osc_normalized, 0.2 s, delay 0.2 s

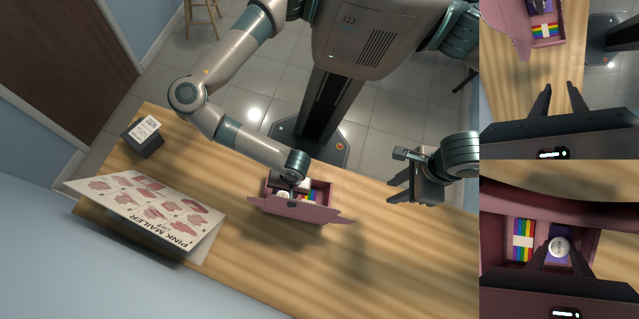R 546 -61 870, 9 1 -100, 14 -99 0, 52. L 478 212 1067, -1 1 -100, -99 -12 1, 40. Base. Camera 794 -88 1753, -35 -18 -92, -37 93 -5

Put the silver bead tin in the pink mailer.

[-0.003, 0.002, 0.028, 0.000, 0.000, 0.000, 0.04, 0.000, 0.000, 0.000, 0.000, 0.000, 0.000, 0.38, 0.000, 0.000, 0.000]
